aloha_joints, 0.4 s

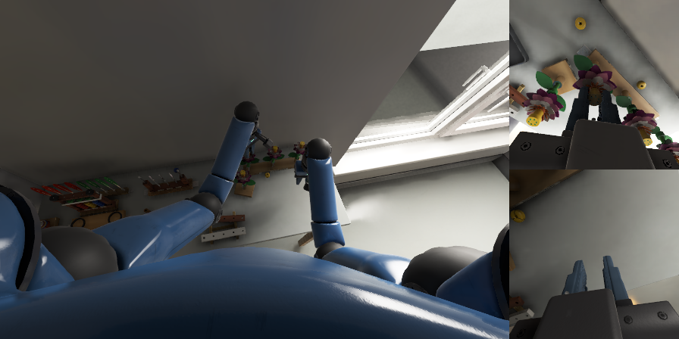R joints -6 5 106 0 -111 5, 453 -175 122, 0 0 -100, 1 -100 -1, 26. L joints -19 25 86 0 -111 67, 549 51 170, 0 0 -100, 74 -68 0, 17. Torso joints 765. Base. Head 3 62. Camera 95 3 869, 47 2 -88, 5 -100 0
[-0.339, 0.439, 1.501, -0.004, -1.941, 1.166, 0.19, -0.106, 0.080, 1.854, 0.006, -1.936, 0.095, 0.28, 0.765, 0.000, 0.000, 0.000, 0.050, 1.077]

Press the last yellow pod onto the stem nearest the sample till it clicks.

[-0.339, 0.438, 1.492, -0.003, -1.934, 1.166, 0.11, -0.106, 0.080, 1.852, 0.006, -1.935, 0.095, 0.28, 0.765, 0.000, 0.000, 0.000, 0.048, 1.077]
